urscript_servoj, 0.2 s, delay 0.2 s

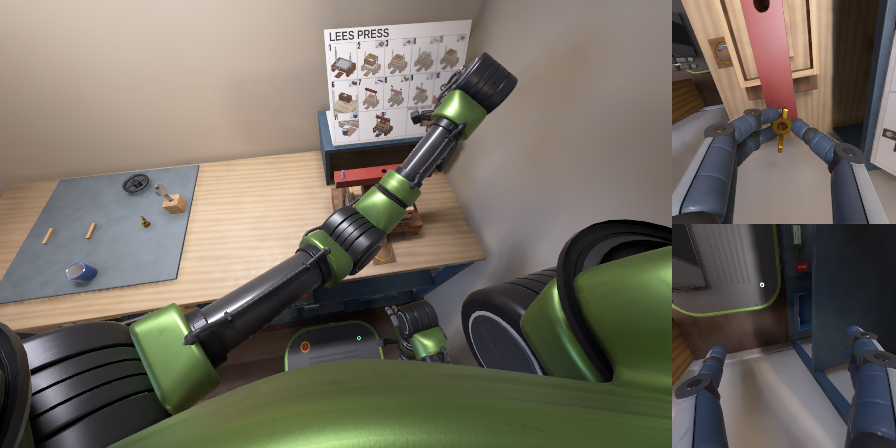R joints -7 -52 135 3 -108 7, 129 -214 703, 25 0 -97, 97 0 25, 126, tips 0 -75 146, 12 74 147, -12 74 147. L joints -55 62 64 -26 -92 -149, 522 -331 1084, 2 0 -100, 97 -26 2, 12, tips 0 15 146, 12 -14 146, -12 -14 145. Torso joints 537. Base. Head -9 60. Camera 97 -12 1526, 49 -7 -87, -15 -99 0
servoj([-0.1211, -0.9080, 2.3517, 0.0554, -1.8878, 0.1226]) # right
rq_move(0) # right
set_thumb([0.000, -0.075, 0.146]) # right
set_index([0.012, 0.074, 0.147]) # right
set_middle([-0.012, 0.074, 0.147]) # right
servoj([-0.9662, 1.0783, 1.1246, -0.4483, -1.6137, -2.5933]) # left
rq_move(231) # left
set_thumb([0.000, 0.015, 0.146]) # left
set_index([0.012, -0.014, 0.146]) # left
set_middle([-0.012, -0.014, 0.145]) # left
set_torso([0.537])
set_base([0.000, 0.000, 0.0000])
set_head([-0.1485, 1.0494])

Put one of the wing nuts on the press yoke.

servoj([-0.9658, 1.0583, 1.1275, -0.4480, -1.5984, -2.5859]) # left
rq_move(254) # left
set_thumb([0.000, 0.002, 0.141]) # left
set_index([0.012, 0.000, 0.140]) # left
set_middle([-0.012, -0.003, 0.141]) # left
set_base([0.000, 0.000, -0.0001])
